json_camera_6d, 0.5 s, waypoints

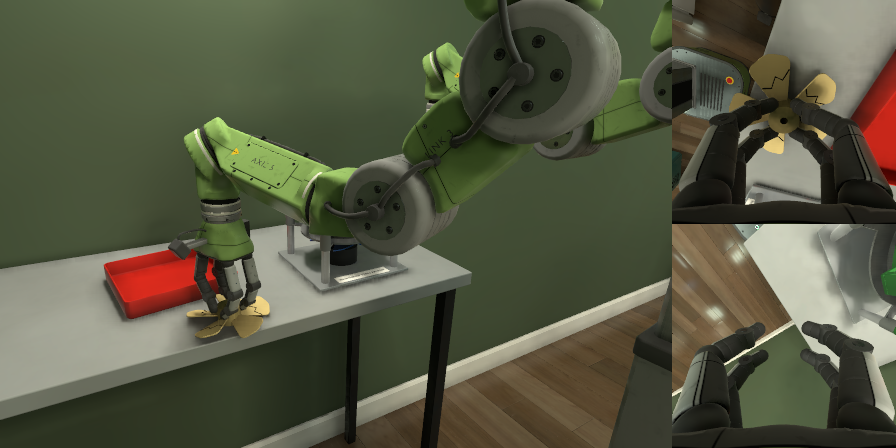R 224 -93 978, -2 95 33, -100 -3 4, 40, tips 18 -28 147, 18 28 146, -18 28 147, -18 -28 147. L -177 132 699, -2 95 32, -79 -21 57, 12, tips 18 14 146, 18 -14 146, -18 -13 146, -18 13 146. Base. Camera 1205, 2 -95 -32
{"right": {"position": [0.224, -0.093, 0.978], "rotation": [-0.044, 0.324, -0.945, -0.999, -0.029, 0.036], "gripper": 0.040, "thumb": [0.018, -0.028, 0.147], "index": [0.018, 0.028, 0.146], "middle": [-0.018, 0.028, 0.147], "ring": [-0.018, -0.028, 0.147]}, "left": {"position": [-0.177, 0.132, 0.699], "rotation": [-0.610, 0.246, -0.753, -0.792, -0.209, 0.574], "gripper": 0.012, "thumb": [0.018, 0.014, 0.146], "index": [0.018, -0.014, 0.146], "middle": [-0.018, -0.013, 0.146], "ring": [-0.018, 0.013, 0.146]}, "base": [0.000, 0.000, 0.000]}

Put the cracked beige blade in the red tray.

{"right": {"position": [0.224, -0.093, 0.978], "rotation": [-0.044, 0.324, -0.945, -0.999, -0.030, 0.036], "gripper": 0.040, "thumb": [0.018, -0.028, 0.147], "index": [0.018, 0.028, 0.146], "middle": [-0.018, 0.028, 0.147], "ring": [-0.018, -0.028, 0.146]}, "left": {"position": [-0.189, 0.088, 0.695], "rotation": [-0.610, 0.246, -0.753, -0.792, -0.209, 0.574], "gripper": 0.000, "thumb": [0.018, 0.007, 0.143], "index": [0.018, -0.003, 0.142], "middle": [-0.018, -0.003, 0.142], "ring": [-0.018, 0.003, 0.142]}, "base": [0.000, 0.000, 0.000]}
